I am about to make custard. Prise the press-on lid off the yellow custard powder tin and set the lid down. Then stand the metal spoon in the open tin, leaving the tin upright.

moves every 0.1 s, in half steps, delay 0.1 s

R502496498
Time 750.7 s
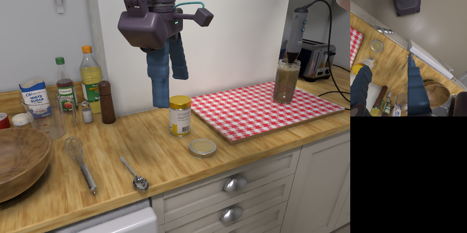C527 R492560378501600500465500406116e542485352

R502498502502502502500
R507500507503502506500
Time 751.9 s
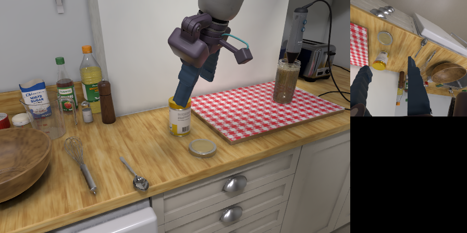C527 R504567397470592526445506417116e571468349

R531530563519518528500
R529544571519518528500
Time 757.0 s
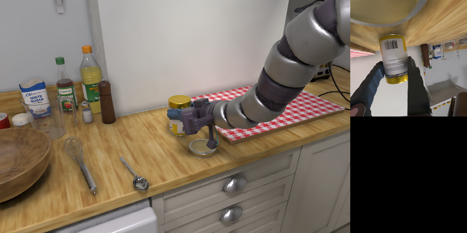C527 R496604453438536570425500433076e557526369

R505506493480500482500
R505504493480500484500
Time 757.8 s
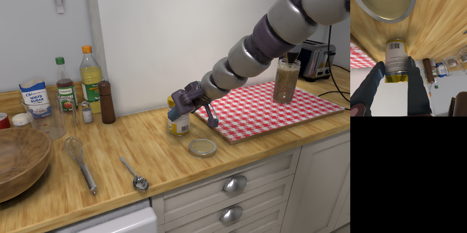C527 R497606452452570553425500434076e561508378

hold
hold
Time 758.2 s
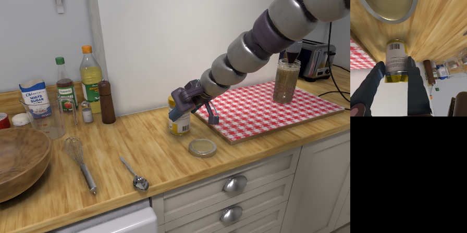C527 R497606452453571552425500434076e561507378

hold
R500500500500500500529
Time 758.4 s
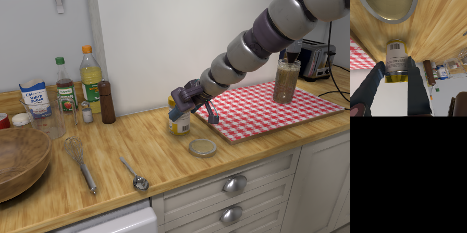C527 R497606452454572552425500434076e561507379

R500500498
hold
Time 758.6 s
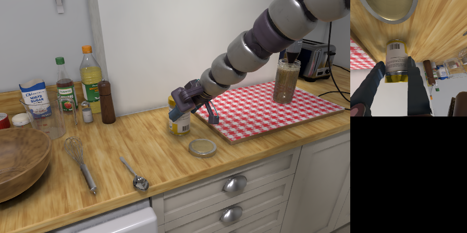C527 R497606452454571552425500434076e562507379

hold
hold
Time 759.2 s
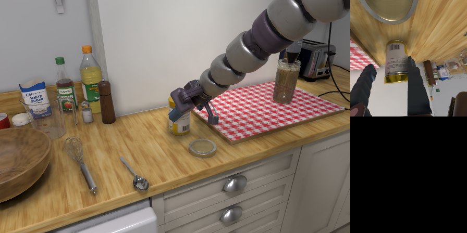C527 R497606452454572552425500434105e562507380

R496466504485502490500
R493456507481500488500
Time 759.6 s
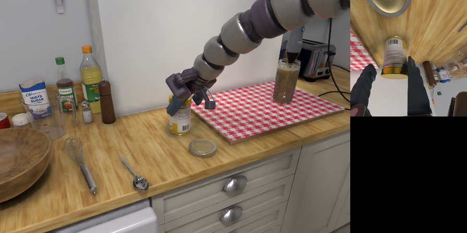C527 R495601452457579544426497433105e564505384

R494468503487500493500
R500482502
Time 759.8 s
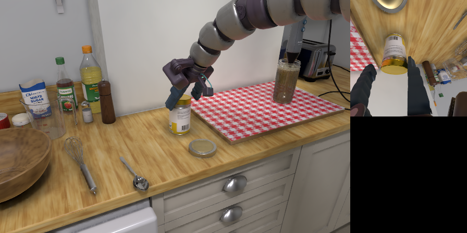C527 R494596454461585535426493433105e562505386

R502488502
R502492500
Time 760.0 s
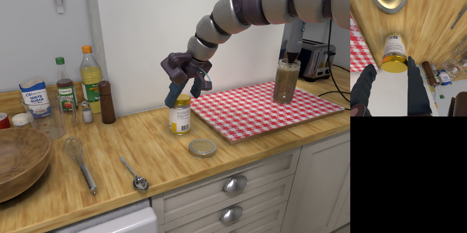C527 R494594454462586533426492434105e561505386

hold
R502494500500500500460
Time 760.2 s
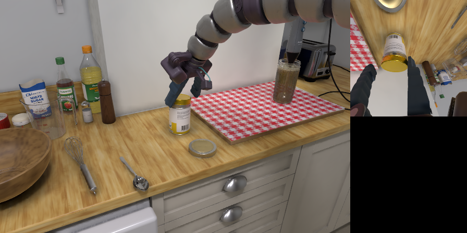C527 R494594454462586533426493434105e561505386

R502494500500500500460
R502496498500500500460
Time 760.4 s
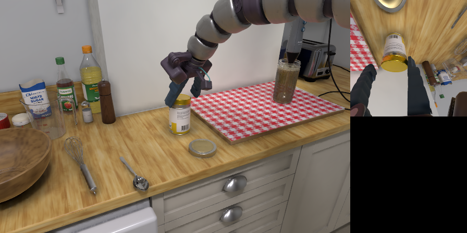C527 R494594454462586533426493434102e561505386

R502496496500500500460
R502496496500500500490
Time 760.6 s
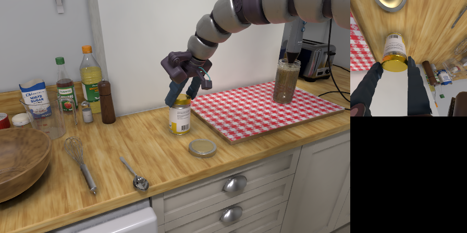C527 R494594454462586533426493434085e561505386

R500490498500500500490
R500484498500500500490
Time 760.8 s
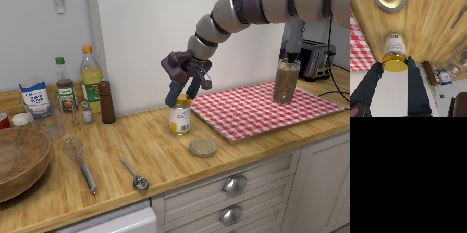C527 R494594454462586533426493434085e561505386

R502472498
R502462496
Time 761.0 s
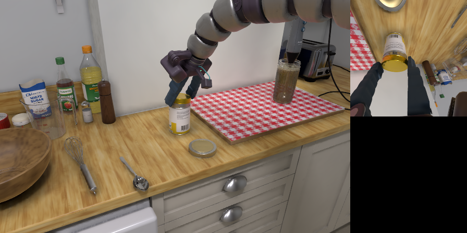C527 R494593454462586533426493434085e561505386

R502458496
R500460498
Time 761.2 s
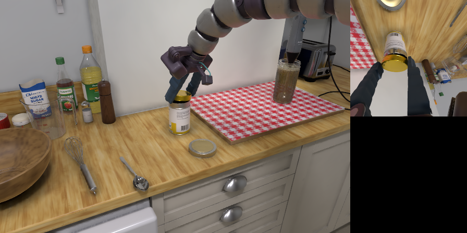C527 R494589454462586533426493434085e562502386

R500470498
R502480496
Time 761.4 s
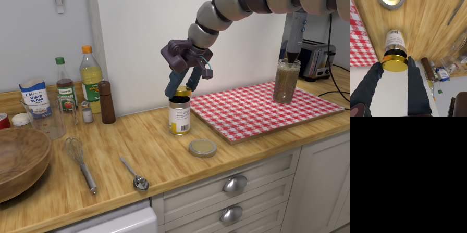C527 R494586454462586533426493434085e562501385

R502488496
R502492498
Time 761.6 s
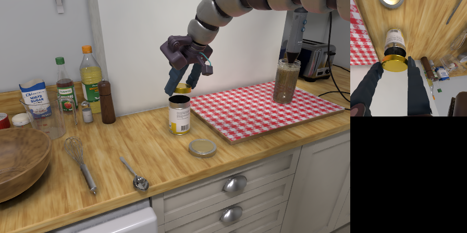C527 R494583454462586533426493434085e562500385

hold
hold
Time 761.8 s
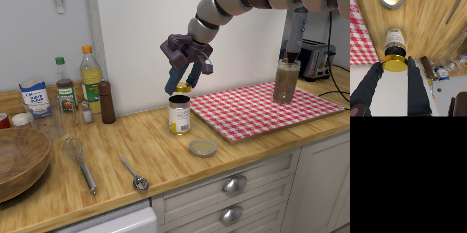C527 R494583454462586533426493434085e562500385

R499494486502498500500
R495494472502496500500
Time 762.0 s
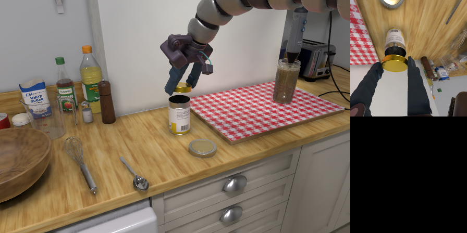C527 R494583454462586533426493434085e562500385

R493496448500492500500
R489498431498490500500
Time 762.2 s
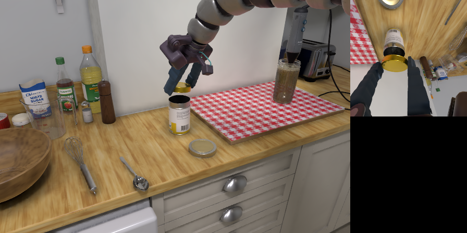C527 R494582452462586534426493433085e562498383

R485494415498486500500
R484498405498484498500
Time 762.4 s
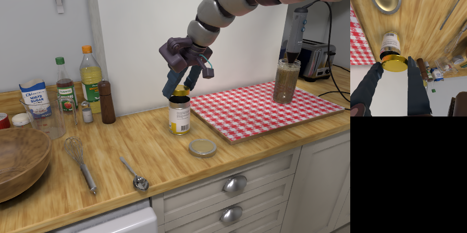C527 R492583445460586533429494430085e564494380

R482506405496484498500
R485520409496484498500
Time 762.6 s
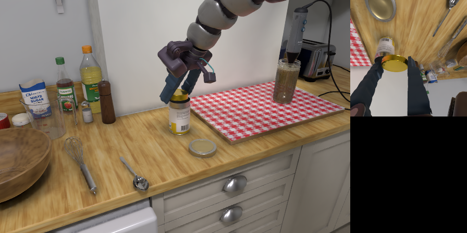C527 R491583435459586531433494426085e565491375

R486540423496486500500
R489558429496488500500
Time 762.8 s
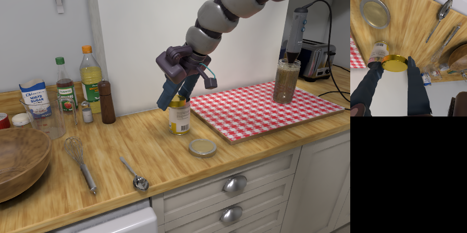C527 R489585426457586528437494423085e564489372

R488568441498490500500
R490580445498490500500
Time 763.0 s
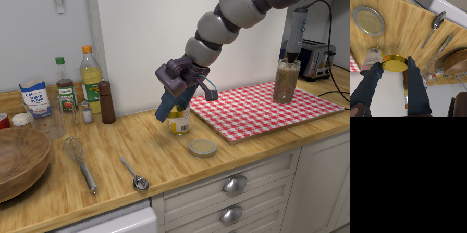C527 R488591418456586526440494420085e563491370

R491578453500492502500
R496574460500494502500
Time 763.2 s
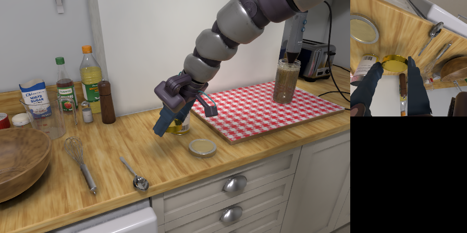C527 R486600412456586524443494418085e561495369

R499568472498494500500
R498560484
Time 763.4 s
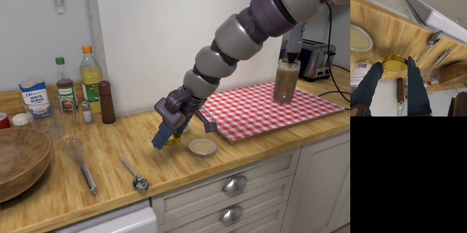C527 R486609408455586523445494417085e559500368

R499542494
R502528498
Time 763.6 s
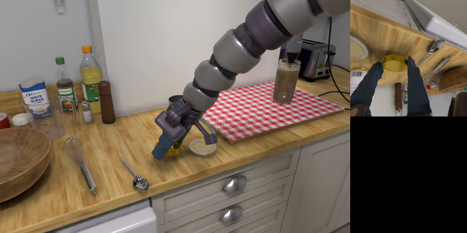C527 R486616406455587521446493416085e557505370

R504516498
R502508498502500500514
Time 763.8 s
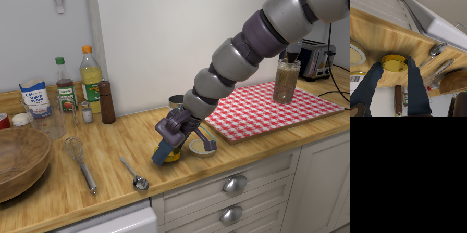C527 R485620406455587521446493416085e556507370

hold
hold
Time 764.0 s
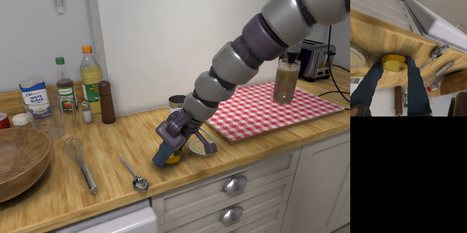C527 R486621406455586522446493416086e556508370

R502498500
R502498500
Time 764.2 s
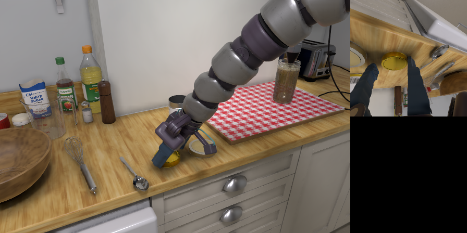C527 R485621406455586522446493416099e556508370

hold
hold
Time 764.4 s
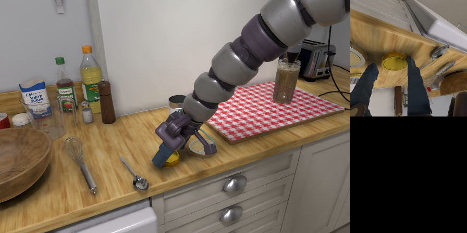C527 R486621406455586522446493416099e556508370

R502488498
R502478498
R500464496
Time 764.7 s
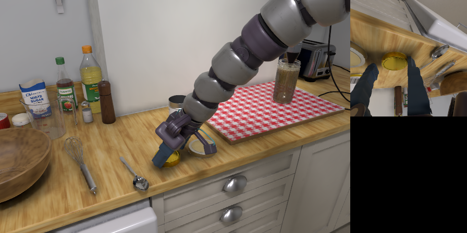C527 R486621406455586522446493416099e556508370

R497452492498502500460
R493444487496504496460
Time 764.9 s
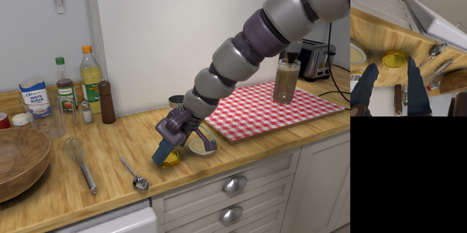C527 R486619406455586522446493416099e556505369

R490446479491508493461
R481452472487514489500
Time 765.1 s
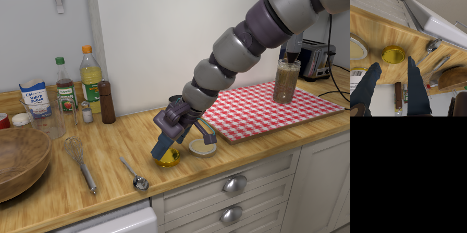C527 R485612405456587522445493417082e557501367

R478464462484518486500
R473476457482520482500
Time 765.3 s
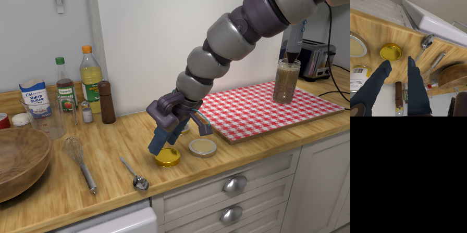C527 R483607402460589520441491420058e554498364

R473482455482520482500
R471490455480522484500
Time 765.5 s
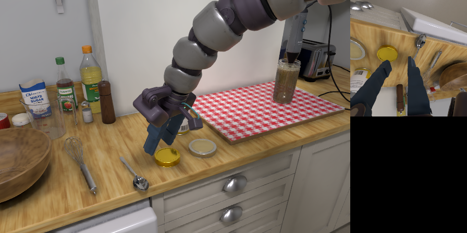C527 R481604398468593516434490425058e549497361

R473500455480522482500
R473504457482520482500
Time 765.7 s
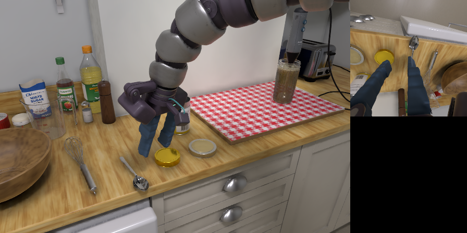C527 R478603395473595513429490430058e543499359

R473508457482520484500
R478506460485518488500e450558505
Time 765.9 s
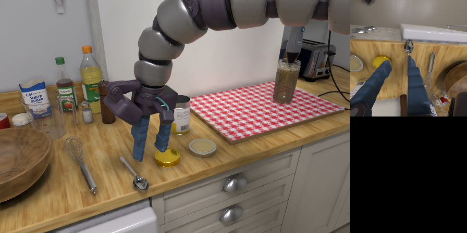C527 R475603389483598507421491439058e536504357

R483506468487516489500
R489506475489512491500
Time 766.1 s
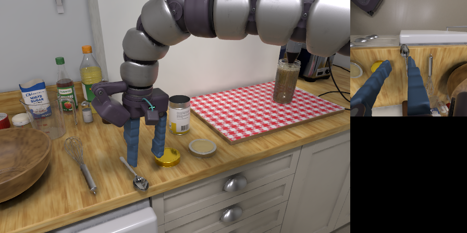C527 R472604385488599503418492444058e531510357

R492504483491508495500
hold
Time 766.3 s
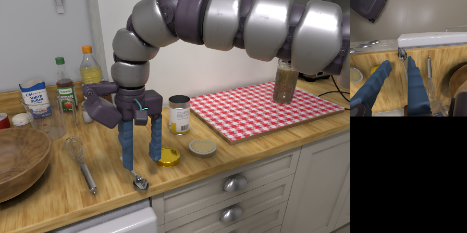C527 R470604381493600499414493450058e528516357

R500498498
hold
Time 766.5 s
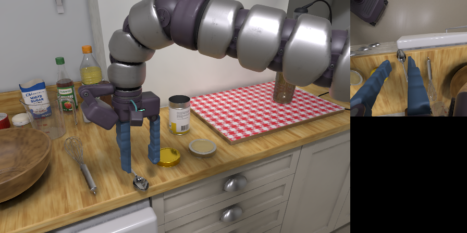C527 R470605381494600497413493451058e527518358

R502498500
hold
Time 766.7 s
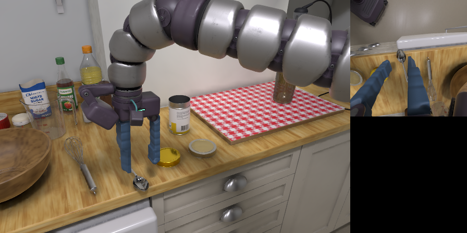C527 R470605380494600497413493451058e527518358

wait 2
R504498500
hold
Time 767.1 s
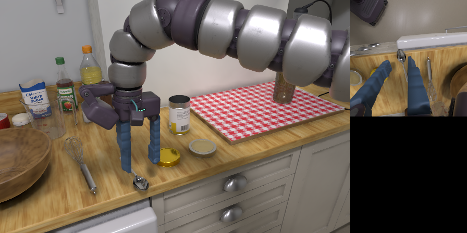C527 R470605381494600497413493451058e527518358

R502496500
hold
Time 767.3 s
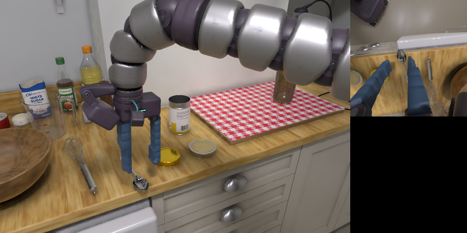C527 R470605381494600497413493451058e527518358

hold
R504506500500500500505
